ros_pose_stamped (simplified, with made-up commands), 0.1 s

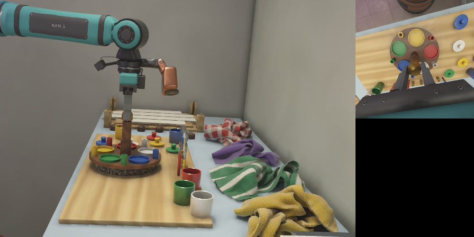R 674 -118 167, 0 0 -100, -8 100 0, 31. Camera 797 -1296 428, 2 98 -22, 100 0 7
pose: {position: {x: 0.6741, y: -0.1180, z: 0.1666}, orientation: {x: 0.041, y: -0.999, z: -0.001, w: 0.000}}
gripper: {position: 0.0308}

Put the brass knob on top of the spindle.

pose: {position: {x: 0.6745, y: -0.1176, z: 0.1654}, orientation: {x: -0.253, y: -0.967, z: -0.001, w: 0.000}}
gripper: {position: 0.0256}
